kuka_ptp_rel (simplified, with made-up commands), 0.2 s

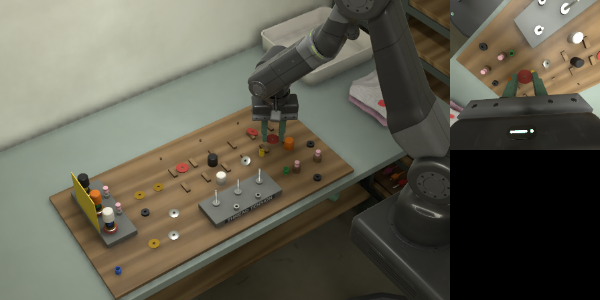R joints -27 38 101 0 41 58, 466 135 888, 0 0 -100, 52 86 0, 31. Torso joints 465. Base. Camera -524 936 2091, 59 -39 -70, -55 -83 0

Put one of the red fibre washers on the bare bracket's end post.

PTP_REL {A1 -4.54, A2 -1.01, A3 1.28, A4 -0.57, A5 -0.38, A6 -3.49}
GRIP(28.9)
